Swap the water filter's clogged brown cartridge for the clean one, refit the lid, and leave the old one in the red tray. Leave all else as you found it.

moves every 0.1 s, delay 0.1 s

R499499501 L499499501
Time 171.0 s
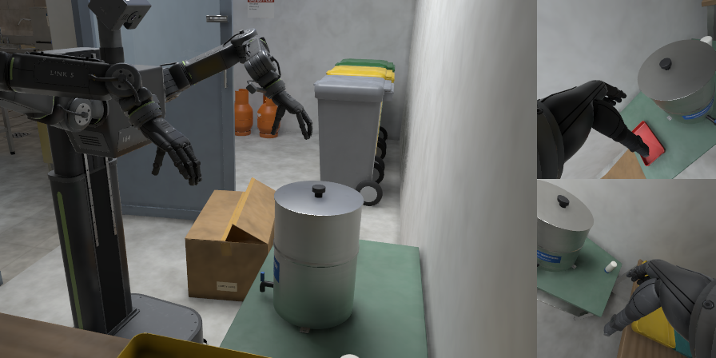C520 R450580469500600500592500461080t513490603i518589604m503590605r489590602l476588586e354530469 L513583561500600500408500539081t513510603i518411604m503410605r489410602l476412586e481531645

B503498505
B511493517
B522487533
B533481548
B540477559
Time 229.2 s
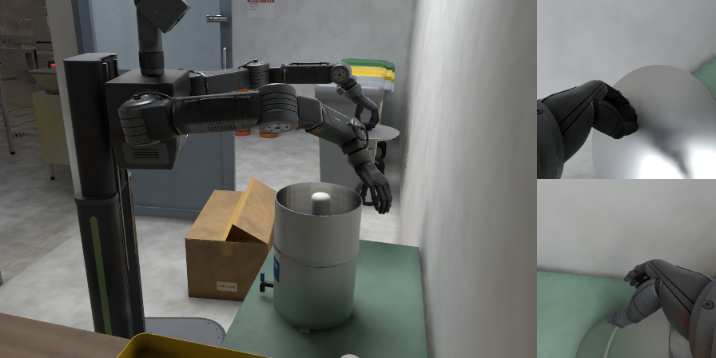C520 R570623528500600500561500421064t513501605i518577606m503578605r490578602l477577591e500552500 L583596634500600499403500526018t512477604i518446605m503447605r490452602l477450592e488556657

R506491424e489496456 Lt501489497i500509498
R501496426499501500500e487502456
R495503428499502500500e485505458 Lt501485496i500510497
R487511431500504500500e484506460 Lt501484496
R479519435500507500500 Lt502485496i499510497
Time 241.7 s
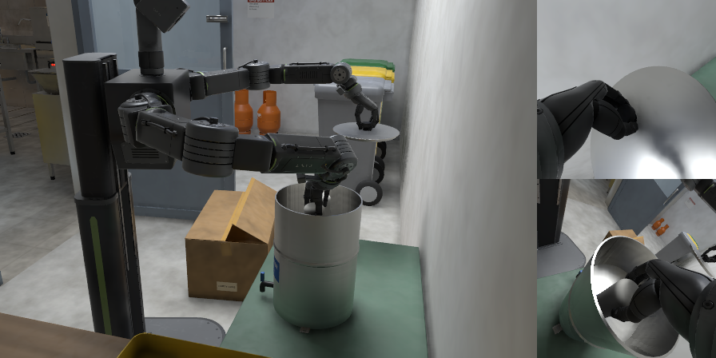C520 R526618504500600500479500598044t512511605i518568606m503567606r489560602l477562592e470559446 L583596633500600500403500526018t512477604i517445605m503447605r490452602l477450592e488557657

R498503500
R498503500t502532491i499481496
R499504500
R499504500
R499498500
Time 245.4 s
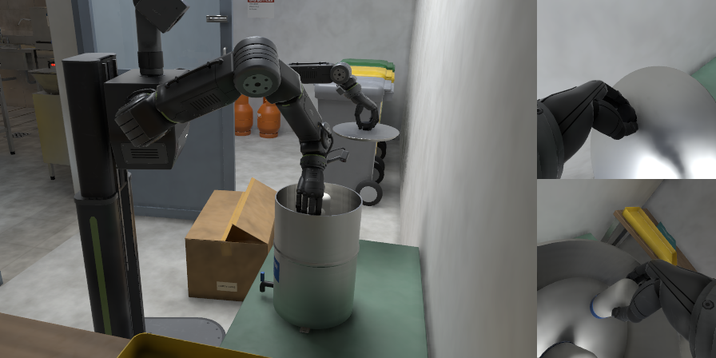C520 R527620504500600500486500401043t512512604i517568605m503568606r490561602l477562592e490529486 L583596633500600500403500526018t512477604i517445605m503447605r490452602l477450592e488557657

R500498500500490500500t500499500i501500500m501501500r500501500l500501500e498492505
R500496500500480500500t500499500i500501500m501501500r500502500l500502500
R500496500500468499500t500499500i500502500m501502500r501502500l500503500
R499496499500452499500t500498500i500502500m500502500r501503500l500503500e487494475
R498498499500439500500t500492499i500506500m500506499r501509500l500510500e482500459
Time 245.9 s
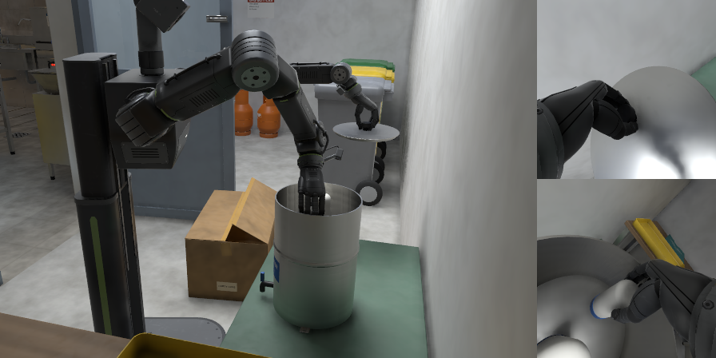C520 R527619505500600500508500400048t512509604i518570605m504571606r489563602l477564592e488525486 L583596634500600499403500526018t512477604i517445605m503447605r490452602l477450592e488557657

R498498499500432500500t501493500i500504500m500504500r500511500l501508501e476509444
R497499500501430500500t501497500i500501500m500501500r500507500e469521431
R497499501501430500500t501501500i500498500m500498500l500501500e461541420
R497500500501430500500l500502499e453557419
R498500498501430499500t500502500e448563429
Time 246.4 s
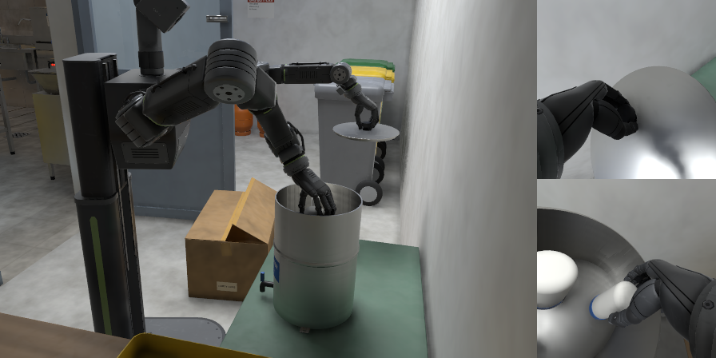C520 R527619505498600500588501453058t513504604i518574605m504574606r490574602l477573592e476531462 L583596634500600499403500526018t512477604i517445605m503447605r490452602l477450592e488557657

R499499496501432499500l499503499e452555448
R499499496501437499500e466534470
R499498497502443499500e480517485
R501497499502446498500e491517492
R501497500502447499500e500525496
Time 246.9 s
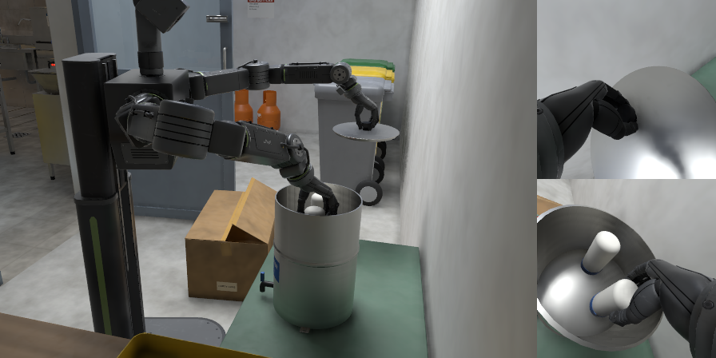C520 R526619504498600498586503550055t513505604i518573605m504573605r490574602l477572593e459550441 L583596633500600500403500526018t512477604i517445605m503447605r490452602l477450592e488557657

R500498500502446499500
R499499499502441501500
R499499500502435501500
R499499502502431501500
R498499502503430501500e545506534
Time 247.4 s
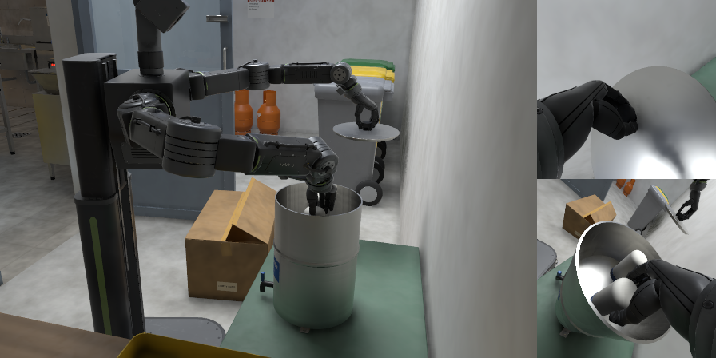C520 R527619504500600498517502599055t513505604i518573605m504573605r490574602l477572593e464558443 L583596633500600500403500526018t512477604i517445605m503447605r490452602l477450592e488557657

R498501502502436501500e545493539
R497502503501443501500e544465548
R498501502500453501500e540447556
R499498498499470500500e527455544
R500497497
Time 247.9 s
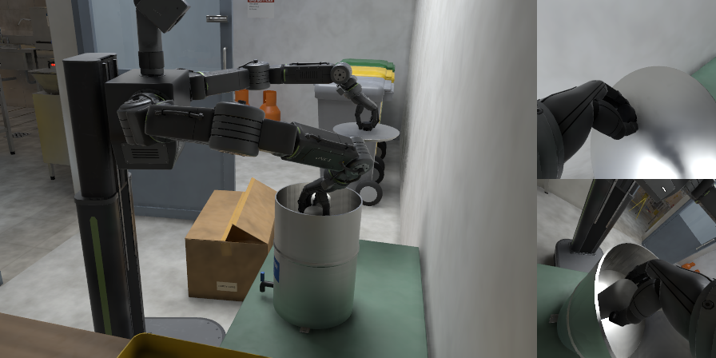C520 R526620505500600501429499571055t513505604i518573605m504573605r490574602l477572593e483551460 L583596633500600500403500526018t512477604i517445605m503447605r490452602l477450592e488557657

hold
hold
hold
hold
Rt500501500
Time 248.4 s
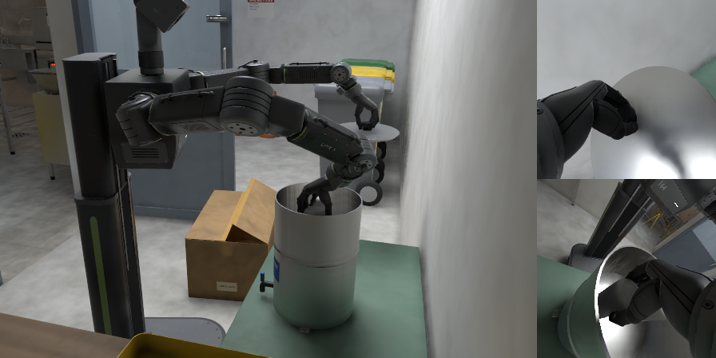C520 R526620504500600500421500562055t513505604i518573605m504573605r490574602l477572593e485544465 L583596633500600500403500526018t512477604i517445605m503447605r490452602l477450592e488556657

R499499500500502500500t500506500i500495500m500495500r500495500l500499499
R499499499500503500500l500499499
R498499499500505500500t500505500i500495500m500495500r500495500l499499499e499506496
R498499500500506500500t500500501i500500499m500495500r500495500l499501499e498508494
R498500500500510500500t501517498i500492499m500496499r500495500l499498498
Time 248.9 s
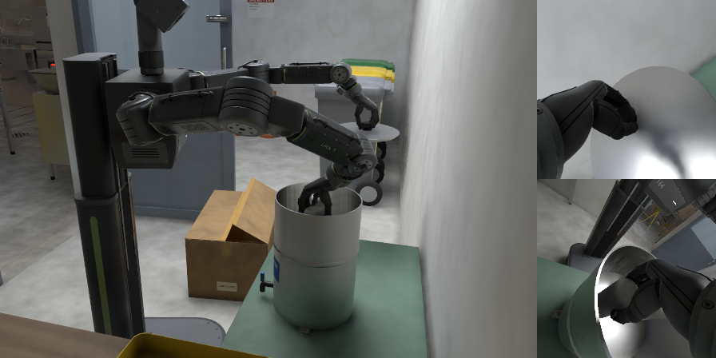C520 R526620504500600500423500564047t512509604i518570605m504569605r490569602l478568593e485545465 L583596634500600500403500526018t512477604i517445605m503447605r490452602l477450592e488556657

R499500500500514500500t503534491i499483498m500492498e493510488
R498500499500524500500t506546482i499476495m500489497e486516478
R498500500500534500500t506543483e479519471
R497500500500547500500t505540485m500487497r500498500l500498500e470522464
R497500500500558499500t505534489i499480496m500488497e461519461
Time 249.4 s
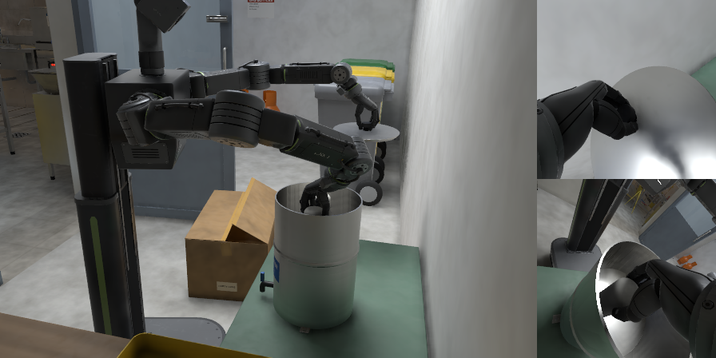C520 R527620504500600499445500583043t512513604i518569605m503568605r490564602l477566591e480550457 L583596633500600500403500526018t512477604i517445605m503447605r490452602l477450592e488557657

R498500500500565499500t504527493i500484498m500491498
R498500500500567499500t504519496i500488499m500494499 Lt502485496i501511497
R498500500501563499500t503514498i500491500m500495500e468497480
R498500501501558499500t503510499i499493500m500496500e475495486
R498501501501555499500t502509499e484502491
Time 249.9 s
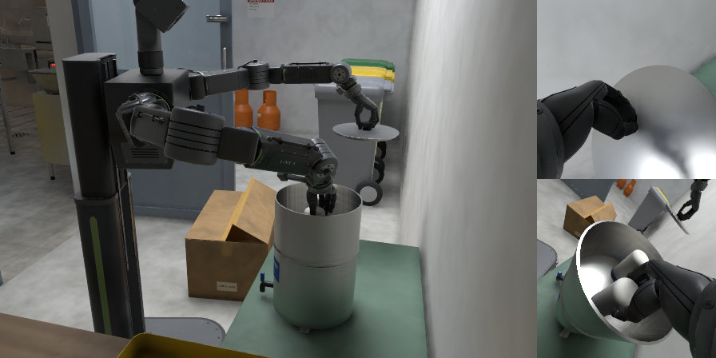C520 R526620504500600498535502594044t512512604i518569605m503568605r490562602l477564592e462553442 L583596634500600500403500526018t512477604i519446605m503447605r490452602l477450592e488557657

R498501502501554500500t502513498i500490499m500494499e490512493
R498500502501555499500t503521496i500487498m501493498e498519497
R499500501500559499500t504531492i500482497m501490498
R499500501500564498500t505532491
R499499501499567498500t505531492i499482497l500499500e539498524
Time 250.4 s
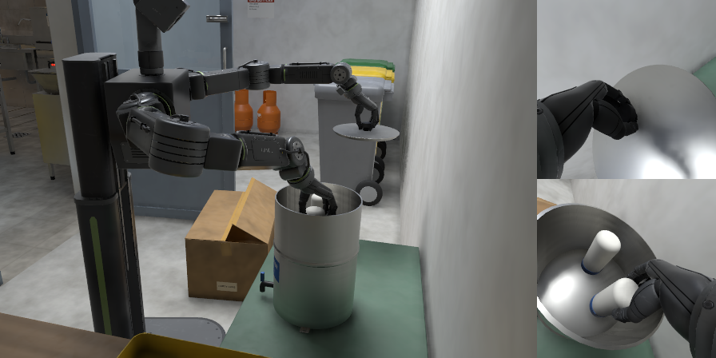C520 R526620504498600500594502535044t511512604i518569605m503568605r490562602l477564592e458557440 L583596633500600500403500526018t512477604i519446605m503447605r490452602l477450592e488557657

R499500502499568499500t505530492e549483534 Lt502486496i498510497m500502499
R500501503499567500500t505527493i499483497e557451554
R500500502498567499500t505524495i499486499m500491499e556431573
R500499499497568499500t507521496i500487499m500491499r500499500e547429583
R500499498497569499500t507519497i500487499e536446582 Lt503484496i499511497
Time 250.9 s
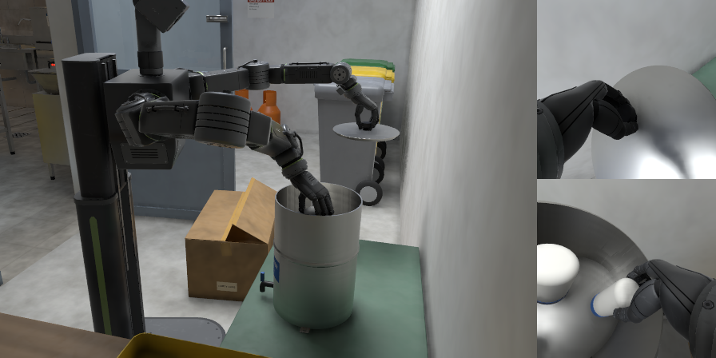C520 R526620505499600502579502438044t510513604i517569605m503569605r490562602l477563592e478544456 L583596633500600500403500526018t512477604i518446605m503447605r490452602l477450592e488557657

R500499499498569500500t506518497m501492499e527466574
R500499499498565500500t504518497e519480562
R501499500499545500500t504519497
Rt504523495i499486498 Lt502486496i499511497
Rt504525495i499485498m500492498 Lt501487496i499510497
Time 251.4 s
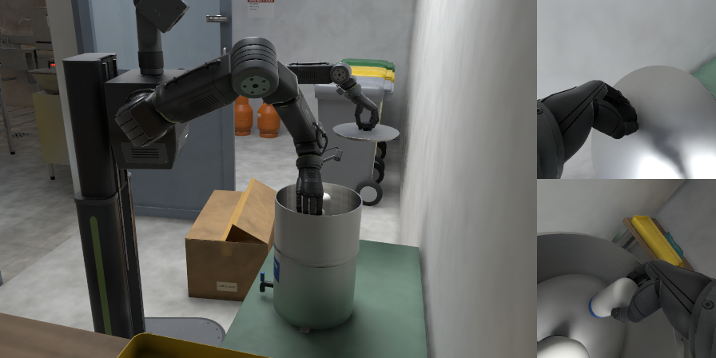C520 R526620504500600500493500400044t512511604i518569605m503568606r490561602l477563592e489529485 L583596634500600499403500526018t513477604i518445605m503447605r490452602l477450592e488557657

Rm500491498
Rt505526494i500484498 Lt501488497
R500499499t504520497i500488499m500493499e501498505 Lt502486496i499511497
R500498499500497500500t501507500i500496500m500498500e500495506 Lt502484495m500503499
R500497499500493500500t500499500i500501500m500501500r500501500l500501500e498492506
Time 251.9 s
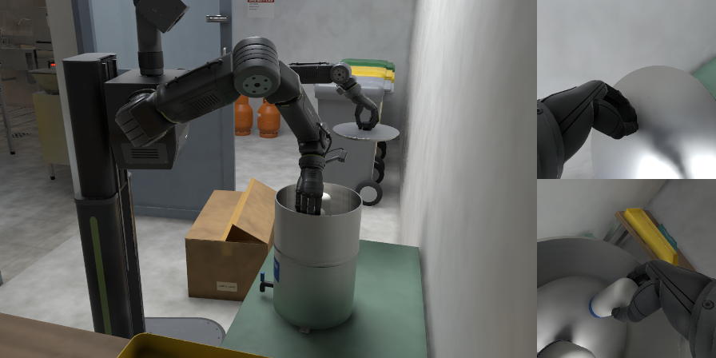C520 R526620505500600500488500401044t512512604i517569605m503568606r490561602l477563592e490528486 L583596634500600500403500526018t512477604i518445605m503447605r490452602l477450592e488557657

R500496499500484500500t500499500i500501500r500502500l500502500
R499495499500473500500t500498500i500502500m501502500r500503500l500503500
R499496499500457500500t500498500i500502500m501502500r500503500l500503500e489494479
R498498499500443500500t500494500i500504500m500505500r500506500l500505500e484499464
R498499499500434500500i500502500m500503500r500509500l500507500e478507448
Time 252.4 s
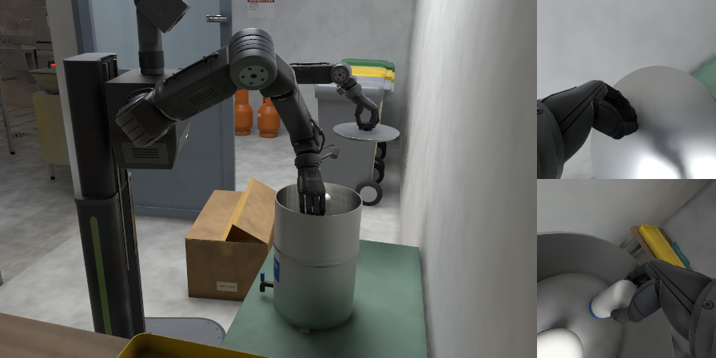C520 R527619504499600500519500402050t512508605i517572605m503571606r490564602l477566592e487524484 L583596634500600499403500526018t513476604i518445605m503447605r490452602l477450592e488557657

R498500499501430500500t501498500i501500500e471518436
R498500500501429500500e463536423 Lt501485496
R498500500501429500500i500499500e454553418
R498499499501430499500e449562426
R498499497501431498500e450559443
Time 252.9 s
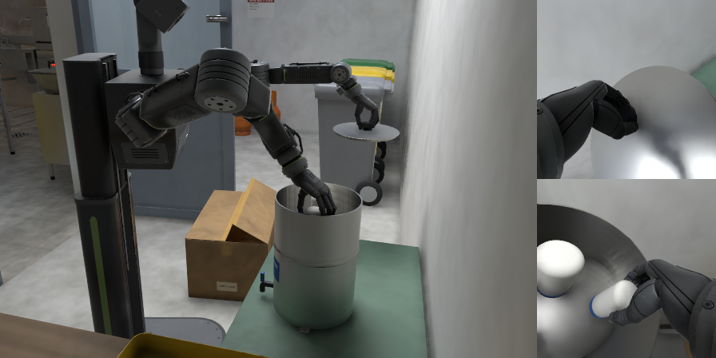C520 R526619505498600500595502469056t513505605i518573605m503574606r490573602l477573592e473534456 L583596634500600499403500526018t512477604i518445605m503447605r490452602l477450592e488557657

R499499496501436498500e462540465 Lt501486496m501502499
R500499497502442499500e478521483
R501498499502447499500e490515492 Lt501487497
R501497500502448499500e499523496
R500498500502447499500 Lt502486496
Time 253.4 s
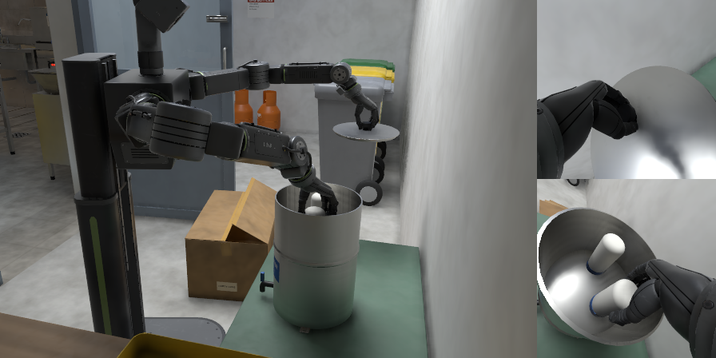C520 R526619504499600498580502560056t513505605i517573605m503574606r490573602l477573592e458551440 L583596633500600500403500526018t512477604i518445605m503447605r490452602l477450592e488557657

R499499499502442500500
R499499500502436501500
R499499501502432501500
R499499502502430501500
R499501502502435501500e546500538
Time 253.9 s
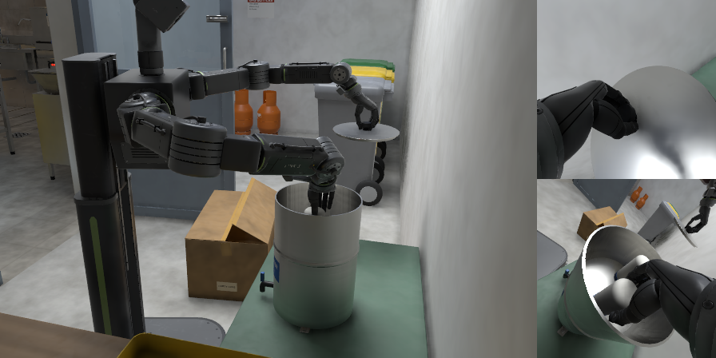C520 R526619504500600498501502600056t513505605i517573605m503574606r490573602l477573592e466558444 L583596633500600500403500526018t512477604i518445605m504447605r490452602l477450592e488557657

R498502503501442501500e545474545
R498502503500449501500e544449557
R499499500499464500500e532451550
R500497497
hold
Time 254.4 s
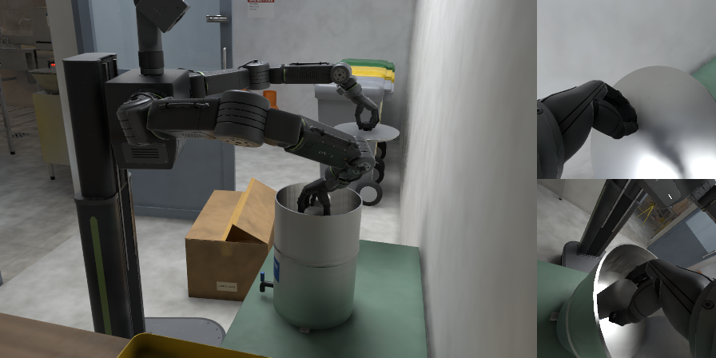C520 R526620505500600501424500566056t513505605i517573605m503574606r490573602l477573592e484547463 L583596634500600500403500526018t512477604i518445605m504447605r490452602l477450592e488557657

hold
hold
hold
hold
R499499500500502500500t500504500i500496500m500496500r500496500l500495500
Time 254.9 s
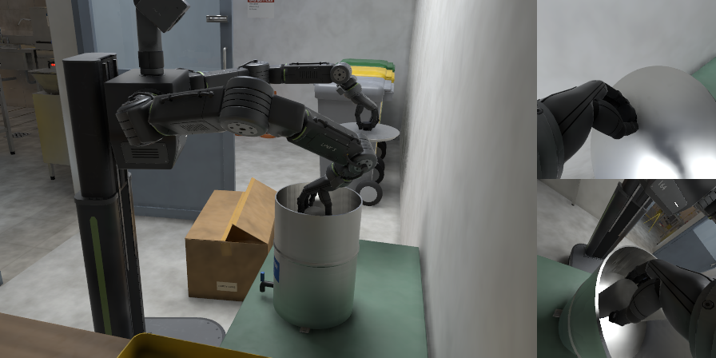C520 R526620504500600500421500562056t513505605i517573605m503574606r490573602l477573592e485544465 L583596633500600500403500526018t512477604i518445605m504447605r490452602l477450592e488557657

R499499500500503500500m500495500r500495500
R499499500500505500500t500504500i500496500m500495500r500495500l500495500
R499499500500506500500t500504500i501500500m500494500r500495500e497507494
R499499499500510500500t500504500i500501500
R498500499500514500500t500507500i500496500m500498499r500496500l500498500e492513485
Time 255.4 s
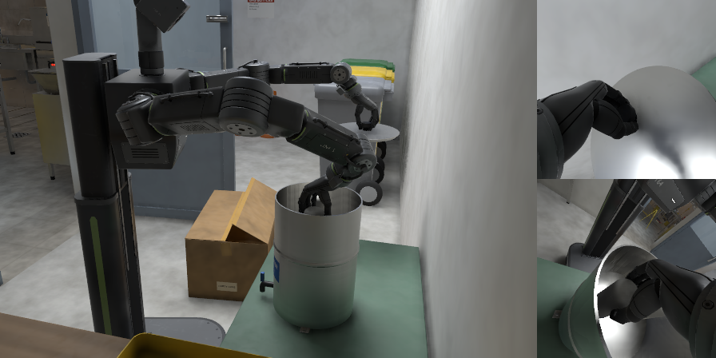C520 R527620504500600500425500566048t513509605i518570606m503568606r490567602l477567592e485545464 L583596634500600500403500526018t512477604i518445605m504447605r490452602l477450592e488557657

R498500499500524500500t502525495i499486498m500493497e486515478
R498500500500534500500t504540487i499478496m500488496e478520470
R498500499500547500500t505544483i499477495m500487496e469520464
R498500500500557499500t505542484i500476495m501485497r500499500l500499500e461520461
R498500500501564499500t505537487i500478495m501486497r500497500l500497500
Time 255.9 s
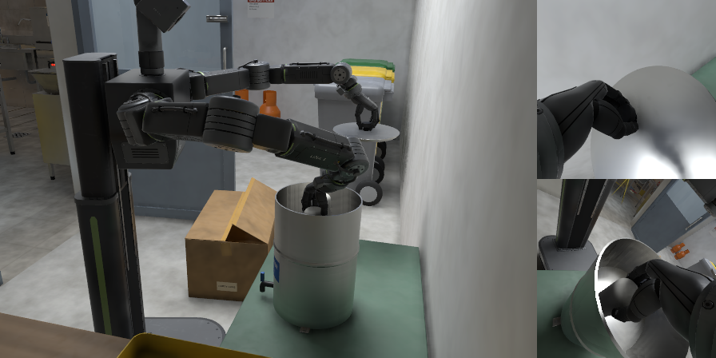C520 R527620504500600499458501591043t511512604i517569605m503567605r490563602l477565592e477551453 L583596633500600500403500526018t512477604i518445605m504447605r490452602l477450592e488557657

R498500500501566499500t505530491i499482497m501489498
R498500500501564499500t505522495i498486498m500491499e467500479
R498500501501560499500t504515497i499489499m500493499e474499485
R498500502501557499500t503511498i499491499m500494499e481505489
R497500502501555500500t502509499i500493499e489513493
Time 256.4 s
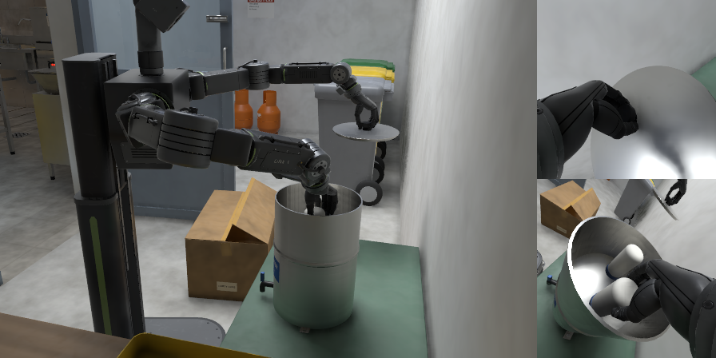C520 R527620504499600498551502586044t513512604i518569605m503568605r490561602l477562592e460554441 L583596634500600500403500526018t512477604i518445605m504447605r490452602l477450592e488557657

R498500502500556499500t502510499
R499500501500561499500t503517498i500491499m501493499
R499499501500565498500t505525495i499486499m501491499
R499499501500567498500t505529493i499484498m501489498e540499525
R499500503499567499500e552480538
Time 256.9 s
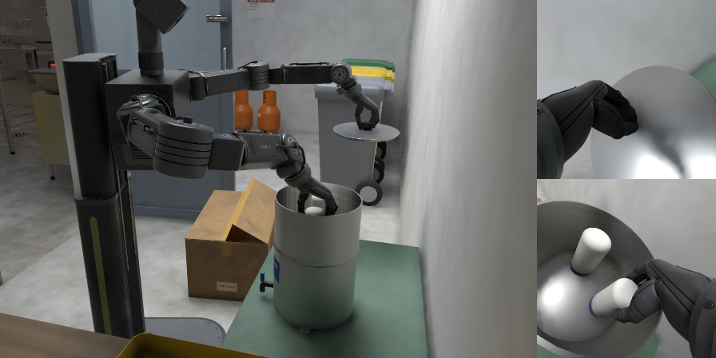C520 R526620504498600500599502513044t512511604i518569605m503567605r490561602l477562592e460557441 L583596633500600500403500526018t512477604i518445605m504447605r490452602l477450592e488557657

R499501504499567500500t504527494m500490498e559448558
R500500502498567500500t505526494i500486498e556428576
R500499500497568500500t504523495m501490498r500497499e546431584
R500499499497568500500t504521497i500487499m501491499e535449582
R500499499497568500500t503520497r500498500e526468573
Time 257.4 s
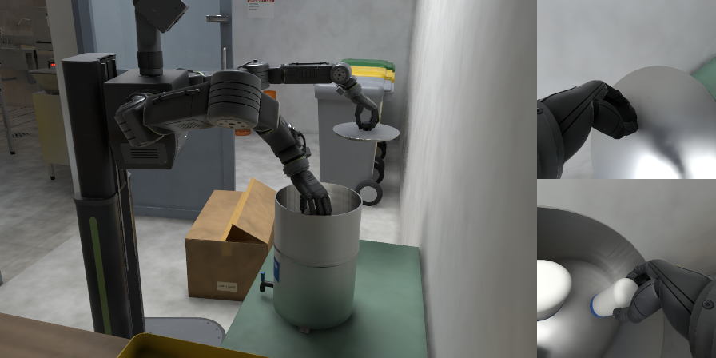C520 R526620504500600502562502421044t510512604i518569605m503568605r490561602l477562592e482537464 L583596633500600500403500526018t512477604i518445605m504447605r490452602l477450592e488557657

R500499500498561500500t504519497i499488499m501492499r500499500e518481559
R500499500499540500500t504518497i499489499
Rt504519497r500501500
Rt504521496i499487498m500491498r500499500
R500499500500501500500t505523495i499486498m500490498
